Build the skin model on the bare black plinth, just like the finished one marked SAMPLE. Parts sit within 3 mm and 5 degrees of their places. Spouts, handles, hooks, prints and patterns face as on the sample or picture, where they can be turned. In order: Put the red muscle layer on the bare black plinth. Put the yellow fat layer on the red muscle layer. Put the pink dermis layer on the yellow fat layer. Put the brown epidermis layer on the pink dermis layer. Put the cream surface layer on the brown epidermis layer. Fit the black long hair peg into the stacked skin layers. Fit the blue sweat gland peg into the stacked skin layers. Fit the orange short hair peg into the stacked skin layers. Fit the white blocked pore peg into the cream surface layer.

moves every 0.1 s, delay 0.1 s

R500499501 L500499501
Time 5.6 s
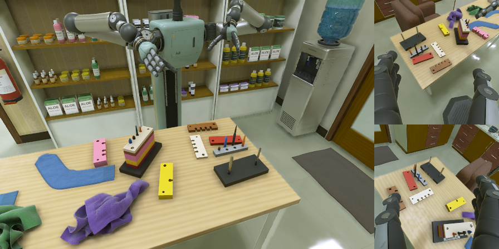C536 R479580458570550449464464414126t500425645i523574647m500574647r477574647e362550531 L547577520471556423408505538126t500576645i523426647m500426647r477426647e624563615

B501498499
B503492498
B506483496
L498500499 B509474494
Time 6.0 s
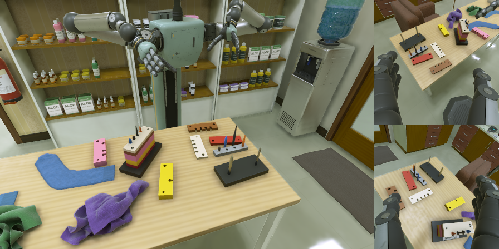C536 R477580456570550449463464414126t500425645i523574647m500574647r477574647e360550529 L546577517470556423408505539126t500576645i523426647m500426647r477426647e622563611

B512467493
B515460491
B517453489
B519448488
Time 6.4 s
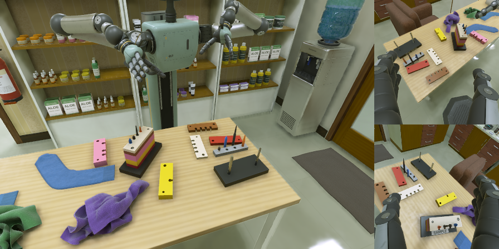C536 R462580440568550447461464415126t500425645i523574647m500574647r477574647e347550517 L532577500468556424409505541126t500576645i523426647m500426647r477426647e612563592

B520444487
B522439485
B523437485
B523436485
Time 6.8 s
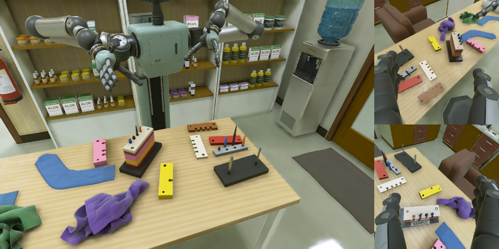C536 R438580418566550444457464417126t500425645i523574647m500574647r477574647e327550500 L511577475465556425411505545126t500576645i523426647m500426647r477426647e595563564

B523435485
B523435485
B522439486
B521440486
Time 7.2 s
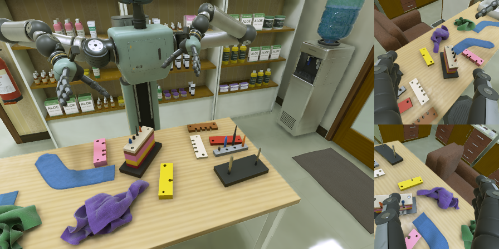C536 R412581396563550441453464419126t500425645i523574647m500574647r477574647e305550483 L487577449462556427413505549126t500576645i523426647m500426647r477426647e575563535

B520444487
B518450488
B517455489
B514462491
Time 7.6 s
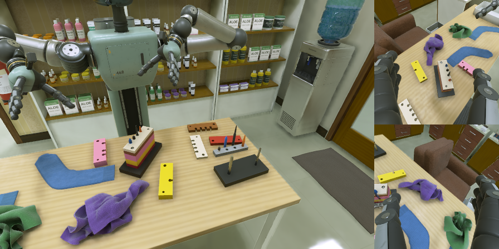C536 R390580379561550439450464421126t500425645i523574647m500574647r477574647e286550470 L467577430459556428415505552126t500576645i523426647m500426647r477426647e558563512

B511470493
R502498504 B509477494
B506485496
B502493498
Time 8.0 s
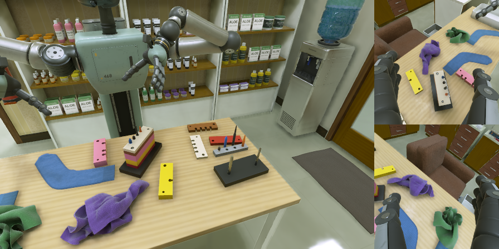C536 R379581371560550438449464422126t500425645i523574647m500574647r477574647e278550465 L457577420458556429416505554126t500576645i523426647m500426647r477426647e550563501

hold
L501499503
hold
hold
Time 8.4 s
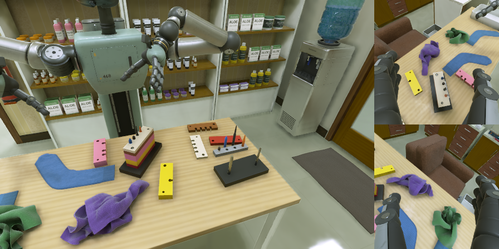C536 R379580372560550438449464422126t500425645i523574647m500574647r477574647e277550465 L458577421457556429416505554126t500576645i523426647m500426647r477426647e550563501

hold
hold
hold
hold
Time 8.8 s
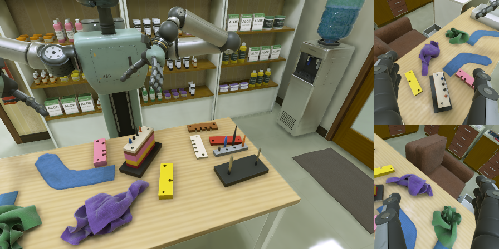C536 R379580371560550438449464422126t500425645i523574647m500574647r477574647e277550465 L457577420457556429416505554126t500576645i523426647m500426647r477426647e550563500

L502490501501497501500t500497500i500503500m500503500r500503500
L504482500503494502500t500494500i500506500m500506500r500506500
L508478500505491503500t500491500i500509500m500509500r500509500e495477499
L514481500506488504500t500490500i500510500m500510500r500510500e494473506
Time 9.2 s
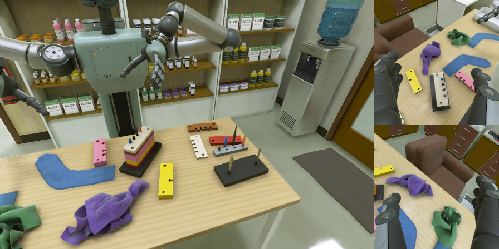C536 R379580372560550438449464422126t500425645i523574647m500574647r477574647e277550465 L459572420460558428413501549123t500571645i523431647m500431647r477431647e549560499

L522486501507485504500t500494501i500501500m500501500r500501500e496475512
L526495502508484504500t500488503i500505502m500505502r500505502e498480515
L529501503508485505500t500502500i500502500m500502500r500502500e499485520
L531506504508485505500t500500498e501489523
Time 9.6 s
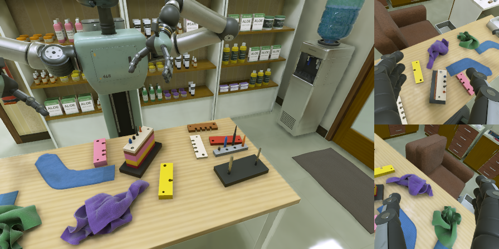C536 R379580372560550438449464422126t500425645i523574647m500574647r477574647e277550465 L470569420474565428404490525105t500561647i523438648m500438648r477438648e547548506

L534511506508484504500t500501498i500501499m500501499r500501499e501490525
L535514507508484504500t500498498i500501499m500501499r500501499e501493524
L536516508507485504500t500492501i500504500m500504500r500504500e501497524
L537518509508485504500t500479502i500511501m500511501r500511501e501498523
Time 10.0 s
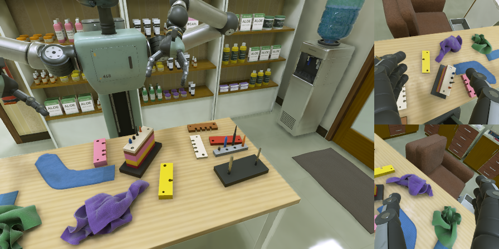C536 R379580372560550438449464422126t500425645i523574647m500574647r477574647e277550465 L486575422486572432402482500102t500561645i523441647m500441647r477441647e548545518

L536519511508485504500t500501500i500500499m500500499r500500499e500499520
L536520512508484504500t500505499i500497500m500497500r500497500e500499519
L535519513507484504500i500495499m500495499r500495499e499499518
L535520514508484505500e499499517
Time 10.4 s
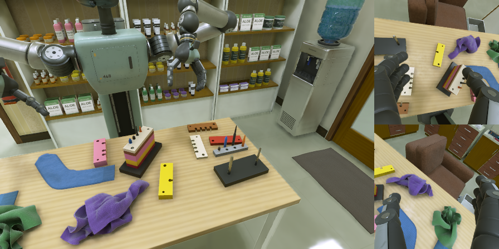C536 R379580372560550438449464422126t500425645i523574647m500574647r477574647e277550465 L502584427497579439406477475100t500559646i523442647m500442647r477442647e548545527

L535520515508485505500e498499516
L534519515508485504500e499499514
L533519516508484504500e498498511
L532520517508484504500e500502509
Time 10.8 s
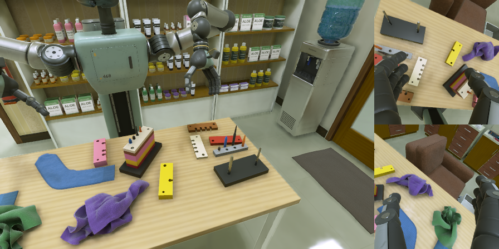C536 R379580372560550438449464422126t500425645i523574647m500574647r477574647e277550465 L518593433504586449417475451102t500561645i523441646m500441646r477441646e548545533

L531520518508485504500e502507506
L530520519508485504500e502507504
L529521519508484504500e501504504
L527522519508484504500e501503504
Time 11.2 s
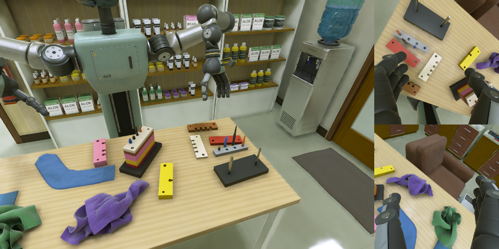C536 R379580372560550438449464422126t500425645i523574647m500574647r477574647e277550465 L532603441509592462433477430102t500561645i523441646m500441646r477441646e548548536

L524523518507485504500e500503502
L523525517508485504500e501502502
L521528517508485504500e500500498
L518530516508484504500
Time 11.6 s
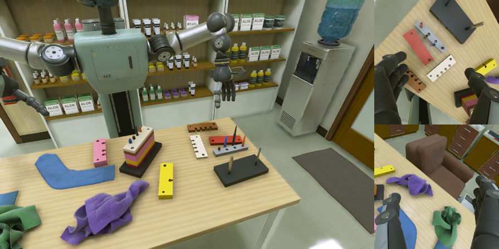C536 R379580372560550438449464422126t500425645i523574647m500574647r477574647e277550465 L542614448510596475452483414102t500561645i523441646m500441646r477441646e549550537

L515532514508484504500
L513533513507485504500
L510534512507486504500
L507534510506487504500
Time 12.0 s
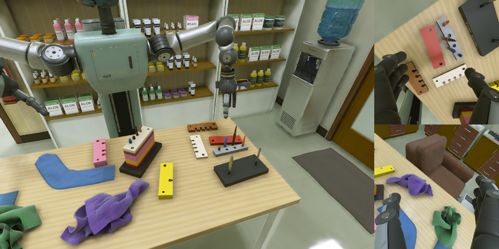C536 R379580372560550438449464422126t500425645i523574647m500574647r477574647e277550465 L548629454507599489475491404102t500561645i523441646m500441646r477441646e550553534

L505533507506489503500e502502488
L504534506506490503500e502501486
L502532505505490503500e502503486
L500531504504490502500e502504485
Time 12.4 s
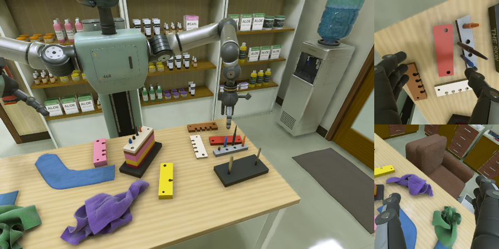C536 R379580372560550438449464422126t500425645i523574647m500574647r477574647e277550465 L550644457504600499491499400102t500561645i523441646m500441646r477441646e551554528

L499530504504492502500
L498528503503493502500
L498523502502494502500
L499516502502496501500e503511494
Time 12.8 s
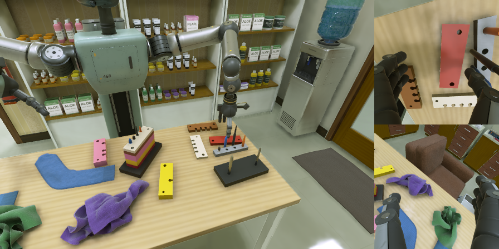C536 R379580372560550438449464422126t500425645i523574647m500574647r477574647e277550465 L550656458501600505502504400102t500561645i523441646m500441646r477441646e552557523

L499508501501498501500
hold
hold
hold
hold
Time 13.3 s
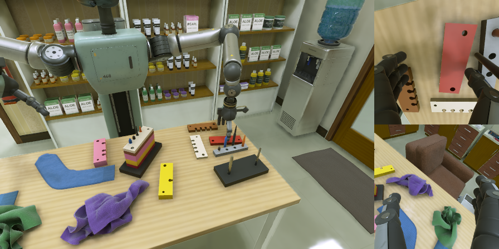C536 R379580372560550438449464422126t500425645i523574647m500574647r477574647e277550465 L549659458500600506504506400102t500561645i523441646m500441646r477441646e552559522

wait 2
L499498502
hold
L500499501
hold
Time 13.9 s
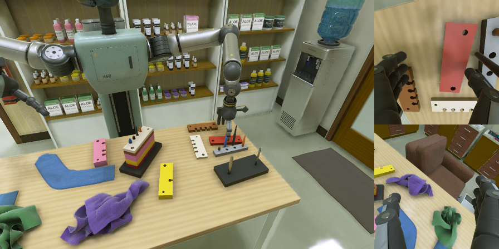C536 R379580372560550438449464422126t500425645i523574647m500574647r477574647e277550465 L549658458500600505504505400102t500561645i523441646m500441646r477441646e552559522

hold
L499504497499499499500t500502500i500498500m500498500r500498500
L499509493497498499500e501507496
L499512494t500502500e502511497
L499513497498499500500e502511499
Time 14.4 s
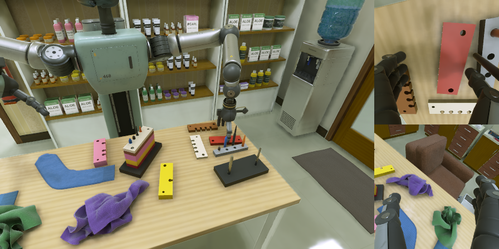C536 R379580372560550438449464422126t500425645i523574647m500574647r477574647e277550465 L549661456500600503506503400104t500562645i523440646m500440646r477440646e553562521

L499512499e501509497
L500509501e501506499
L500505501e500504497
Le500502498
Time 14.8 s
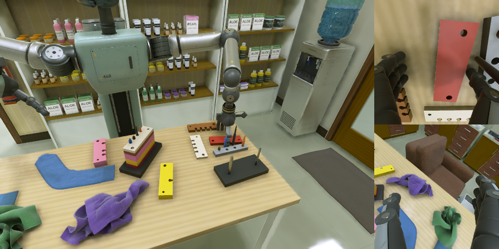C536 R379580372560550438449464422126t500425645i523574647m500574647r477574647e277550465 L549666456500600502506502400106t500563645i523439646m500439646r477439646e553564521

hold
hold
Lt500497500i500502500m500502500r500502500
Lt500493500i500506500m500506500r500506500
Lt500490500i500509500m500509500r500509500
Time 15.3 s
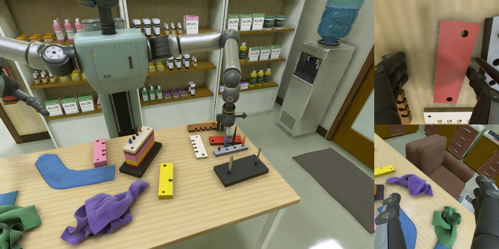C536 R379580372560550438449464422126t500425645i523574647m500574647r477574647e277550465 L549667456500600502506502400101t500560645i523441646m500441646r477441646e553565521

Lt500489500i500511500m500511500r500511500
Li500511500m500511500r500511500
Lt500494500i500511500m500511500r500511500
Lt500495500i500511500m500511500r500511500
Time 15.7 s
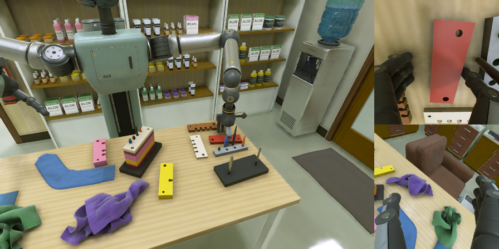C536 R379580372560550438449464422126t500425645i523574647m500574647r477574647e277550465 L549667455500600502506502400079t500551645i523454646m500454646r477454646e553565521

Lt500493500i500512500m500512500r500512500
Lt500492500i500512500m500512500r500512500
Lt500491500i500512500m500512500r500512500
Lt500490500i500505500m500505500r500505500
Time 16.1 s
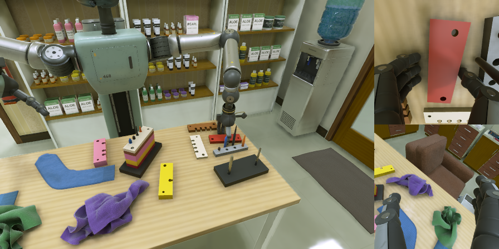C536 R379580372560550438449464422126t500425645i523574647m500574647r477574647e277550465 L549666455500600502506502400059t500544645i523468646m500468646r477468646e553565521

Lt500490500i500505500m500505500r500505500
Lt500489500i500504500m500504500r500504500
Li500500501m500500501r500500501
Lt500494498i500503499m500503499r500503499
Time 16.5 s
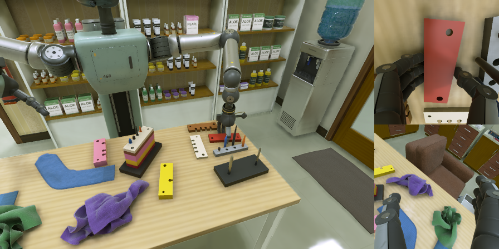C536 R379580372560550438449464422126t500425645i523574647m500574647r477574647e277550465 L549666455500600502506502400049t500537646i523471647m500471647r477471647e553565521

Lt500488497i500507498m500507498r500507498
Lt500484496i500511497m500511497r500511497
Li500509498
Lt500482496i500511498m500511498r500511498
hold
Li500510498m500510498r500510498
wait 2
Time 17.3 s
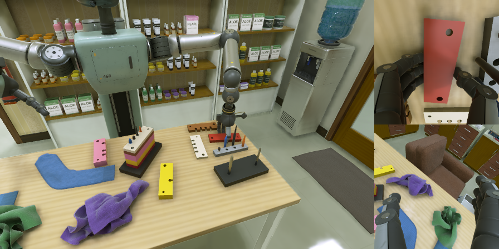C536 R379580372560550438449464422126t500425645i523574647m500574647r477574647e277550465 L549667456500600502506502400047t500536645i523472646m500472646r477472646e553565521

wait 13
L499490502
L499478504
L499465505
L499454505
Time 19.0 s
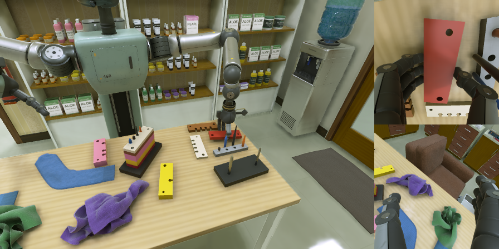C536 R379580372560550438449464422126t500425645i523574647m500574647r477574647e277550465 L549658457500600502506502400047t500536645i523472646m500472646r477472646e553563524

L500448502e497484507
L500449499e494473499
L500449494501499500500e490461493
L501450488501498500500e487457487
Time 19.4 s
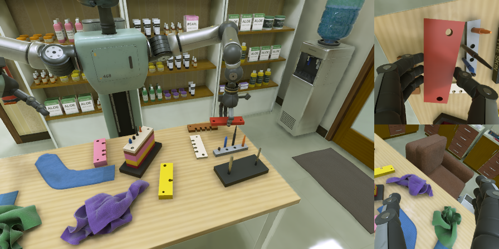C536 R379580372560550438449464422126t500425645i523574647m500574647r477574647e277550465 L549636456500600502507502400047t500536645i523472646m500472646r477472646e550552526

L503460475501496500500e487464474
L506473463500494500500e488473461
L508489454500493500500
L508501450500493500500
